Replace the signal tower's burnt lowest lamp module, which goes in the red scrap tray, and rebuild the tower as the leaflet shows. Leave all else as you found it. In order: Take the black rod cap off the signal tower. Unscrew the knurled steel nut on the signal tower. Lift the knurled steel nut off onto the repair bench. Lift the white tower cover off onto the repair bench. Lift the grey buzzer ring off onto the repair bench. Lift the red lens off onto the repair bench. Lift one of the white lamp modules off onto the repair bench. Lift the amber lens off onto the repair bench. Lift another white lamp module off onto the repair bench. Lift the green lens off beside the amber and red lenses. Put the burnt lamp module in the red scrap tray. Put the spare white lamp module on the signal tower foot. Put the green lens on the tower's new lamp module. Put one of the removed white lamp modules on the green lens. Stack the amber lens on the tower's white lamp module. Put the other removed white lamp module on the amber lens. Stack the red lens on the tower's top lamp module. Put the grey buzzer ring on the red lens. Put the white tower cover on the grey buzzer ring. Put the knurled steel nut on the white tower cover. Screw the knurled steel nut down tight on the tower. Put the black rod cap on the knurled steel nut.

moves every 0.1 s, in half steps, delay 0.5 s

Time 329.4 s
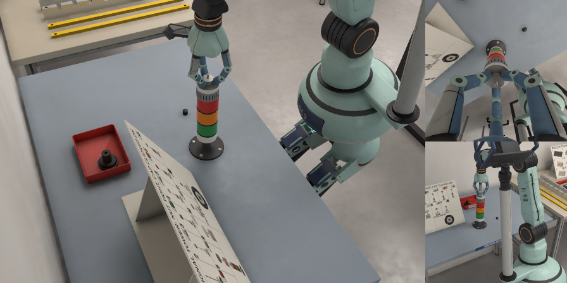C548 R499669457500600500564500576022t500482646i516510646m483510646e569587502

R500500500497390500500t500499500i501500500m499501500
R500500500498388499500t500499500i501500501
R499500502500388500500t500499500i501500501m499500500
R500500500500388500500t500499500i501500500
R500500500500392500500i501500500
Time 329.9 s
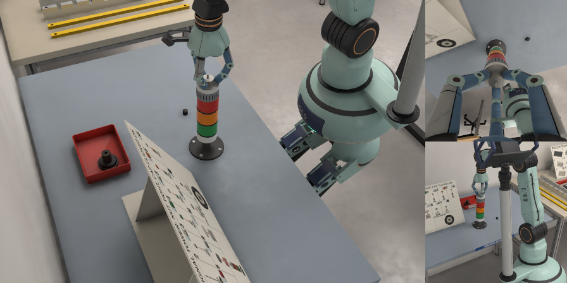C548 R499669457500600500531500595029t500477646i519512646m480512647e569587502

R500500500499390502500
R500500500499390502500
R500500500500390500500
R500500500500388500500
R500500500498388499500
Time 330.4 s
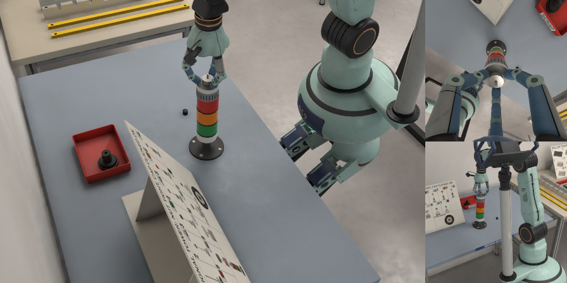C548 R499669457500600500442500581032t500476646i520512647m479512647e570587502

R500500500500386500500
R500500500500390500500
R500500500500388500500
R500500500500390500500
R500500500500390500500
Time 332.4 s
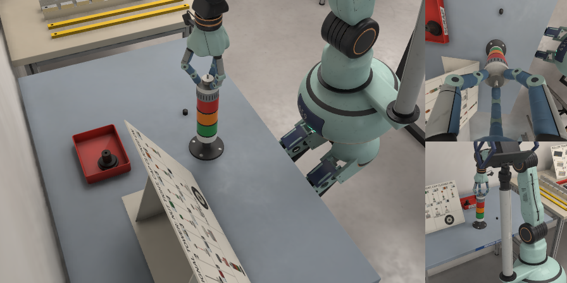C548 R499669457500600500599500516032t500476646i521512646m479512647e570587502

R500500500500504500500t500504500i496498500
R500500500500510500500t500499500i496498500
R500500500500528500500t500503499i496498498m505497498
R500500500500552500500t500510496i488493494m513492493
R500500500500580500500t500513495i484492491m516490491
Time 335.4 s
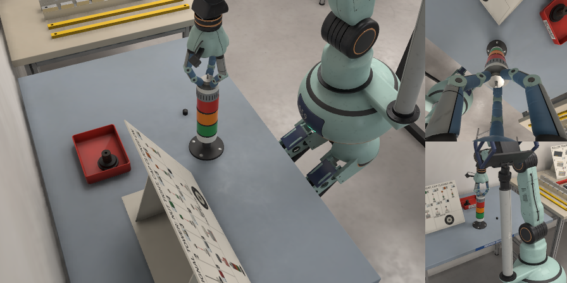C548 R499669457501600500440500580022t500482646i518507646m485512646e569587502

hold
R502500501500500500500
hold
Rt500512494i478499490m516484489
Rt500505498i491499497m507493496
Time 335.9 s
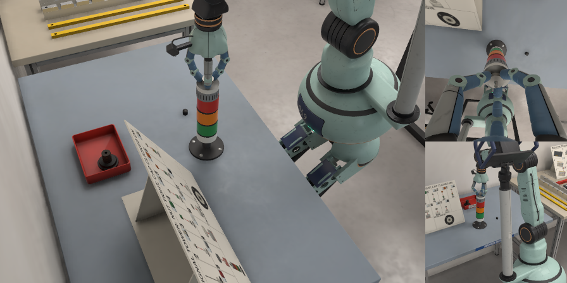C548 R499669457500600500492500600021t500482645i517507646m485512646e569587502

R502500501500500500500t500499500i501500500m499500500
Rt500497500i502502500m498501500
R500498500t500497500i503502500m497501500
R500486500i501502500m498501500
R496472502
R473470511i501502500m498501500
R448480522t500499500i501502500m498500500
R439510535500498500500t500498501i501502500
R444542545500492500500i501502500m499499500
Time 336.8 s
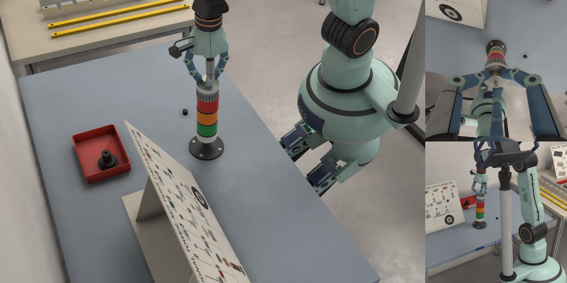C548 R499669457500600500486500599027t500479646i520508646m482512647e570587502

R463568550500482500500
R481584551500472500500
R491592552500466503500
R495592550500464503500
R498592550500464500500
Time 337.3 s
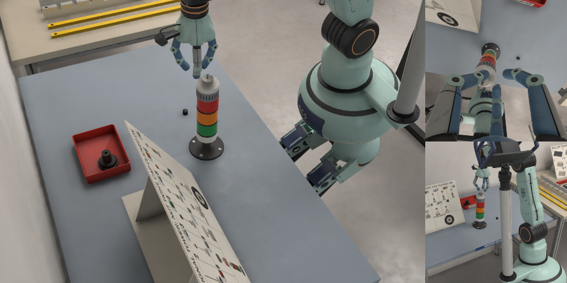C548 R490665462500600500486500599031t500477646i521511646m480513647e565589501

R498594550500466500500
R496594549499466502500
R497594547500466503500
R498586540502474501500
R498574527
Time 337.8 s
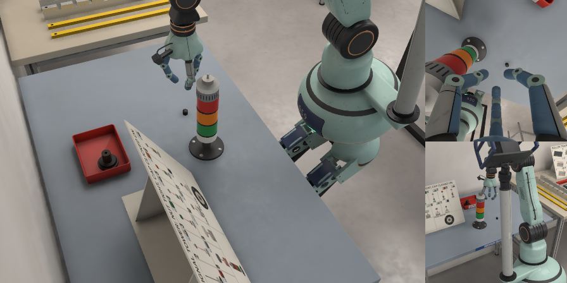C548 R484687475500600500461500592033t500476647i521512646m479512647e559591502

R498554514500496500500
R499536507
R500518503
hold
hold
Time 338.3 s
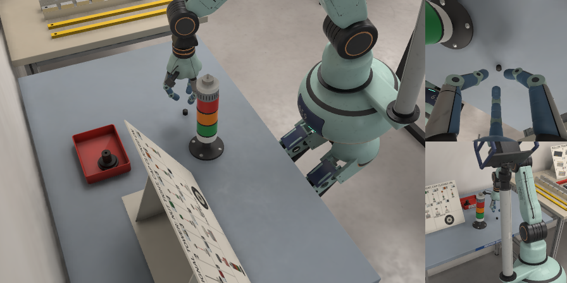C548 R483713488500600500435500576033t500476647i521512646m479512647e549597502

R500516500
R499532502
R499534502
R499524502
R500512500
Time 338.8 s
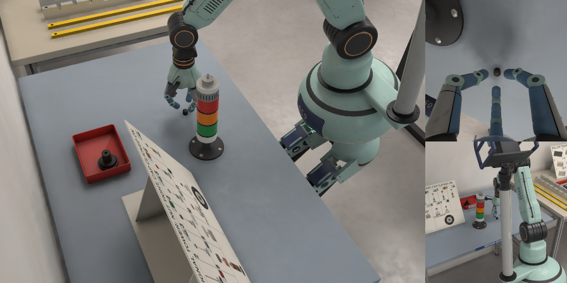C548 R483721490500600500434500575033t500476647i521512646m479512647e544600502

hold
hold
hold
Rt500505500i496498500m505497500
hold
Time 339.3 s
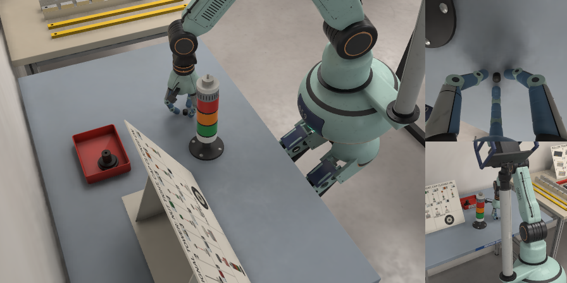C548 R482728490501600500434500575033t500476647i521512646m479512647e541603501

Rt500505500
Rt500505500i496498500m505497500
Rt500505500i496498500m505497500
Rt500505500i496498500m505497500
Rt500505500i496498500m505497500
Rt500505500i496498500m505497500
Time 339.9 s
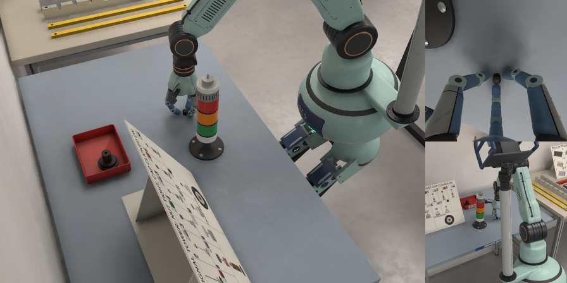C548 R482728490500600500434500575025t500480647i519510646m483510647e540603501

Rt500502499i498499499m503498498
Rt500506497i493496496m508495495
Rt500509494i488493492m513492491
Rt500511494i486492492m514492491
hold
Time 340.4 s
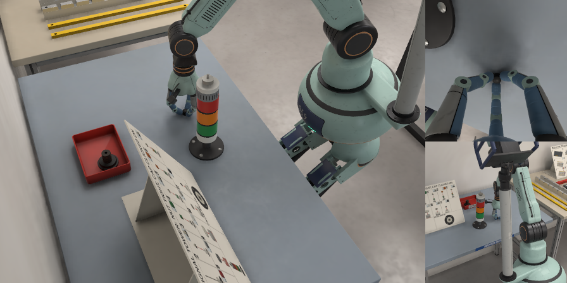C548 R482728490500600500434500575013t500486647i514508647m488507648e540603501

Ri487493493m513493492
hold
hold
R500480500
R500454500
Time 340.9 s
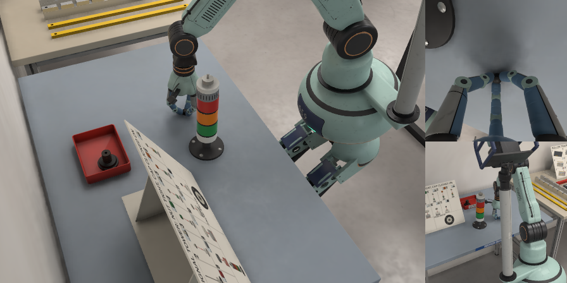C548 R482728490500600500434500575011t500488646i513508646m490506646e540603501

R501426496
R503404490
R510394482
R513396475500500500500
R514396467
R517396464
R518396463
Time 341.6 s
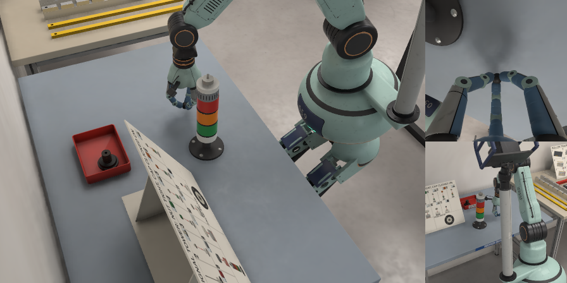C548 R482719490500600500434500575011t500488646i513508646m490506646e546599502

R518400463
R519398458
R521404455
R527414442
R532430433
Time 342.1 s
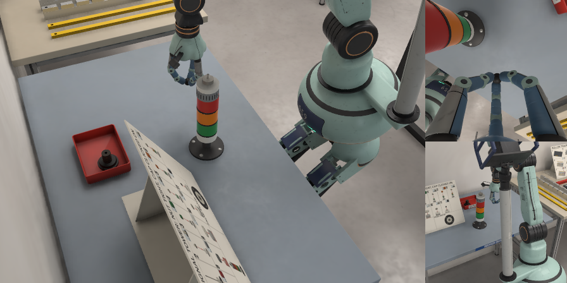C548 R486690483499600500434499575011t500488646i513508646m490506646e561590504

R536460429
R534492434
R521512455
R511518478
hold
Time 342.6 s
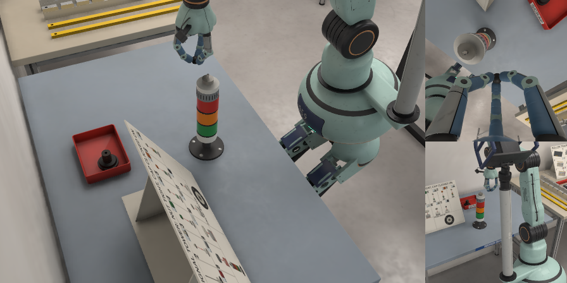C548 R491666473499600500434499575011t500488646i513508646m490506646e570586505

hold
hold
R500502500t500514492i483489489m518491488
R500504500t500515492i482489489m519490488
R500506500i481489488
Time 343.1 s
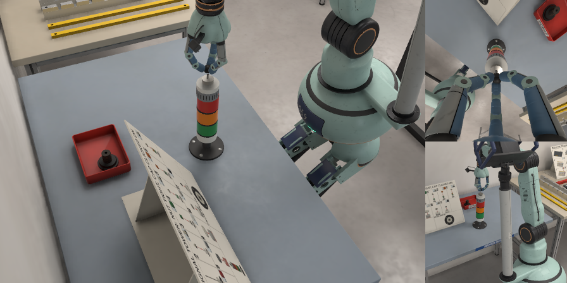C548 R499661457499600500434499575011t500488646i513508646m490506646e571586503

R500510500
R500512500
R500512500
R500510500
hold
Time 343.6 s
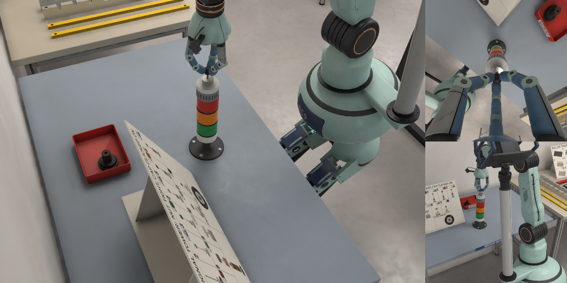C548 R499661457500600500434500575010t500488646i513507646m490506646e571586503

hold
hold
R500504500
R500508500
R500510500
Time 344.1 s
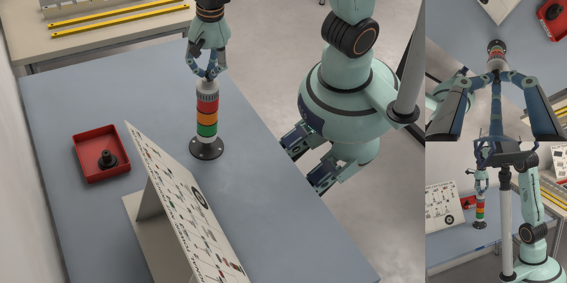C548 R499664457500600500434500575010t500488646i513507646m490506646e571586503

R500512500
R498516499
R498518499
R498520499
R498500499
Rm518489488
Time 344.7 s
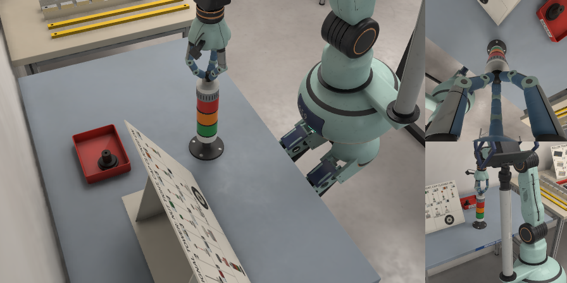C548 R499665457500600500434500575010t500488646i513507646m490506646e571586503

hold
hold
hold
hold
R500496497
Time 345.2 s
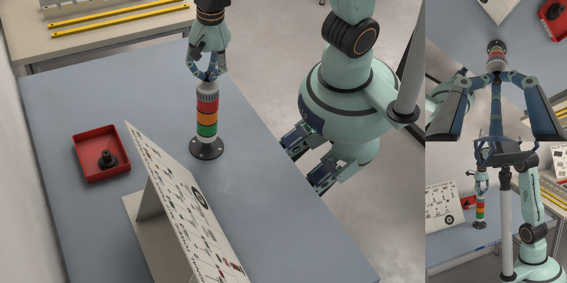C548 R499666457500600500434500575009t500489646i513507645m490506646e571586503

R500494497i482489489m520490487
R498494499
hold
hold
Rt500507496i490494495m510495494
